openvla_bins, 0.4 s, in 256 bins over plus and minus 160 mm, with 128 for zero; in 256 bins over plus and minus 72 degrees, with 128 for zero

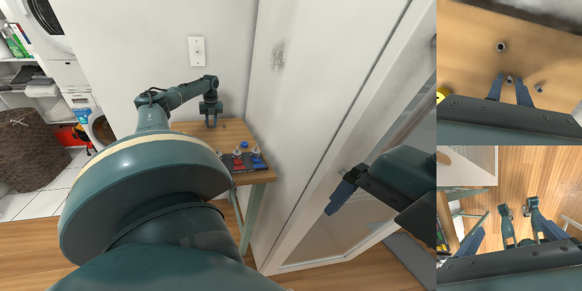R 205 128 182, 0 81 59, 43 53 -73, 110. L -36 -105 756, -1 81 59, 99 -8 11, 27. Base. Head 65 36. Camera 378, 0 -81 -59

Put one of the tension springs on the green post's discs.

128 128 128 128 128 128 255 128 128 128 128 128 127 43 128 128 128 128 128
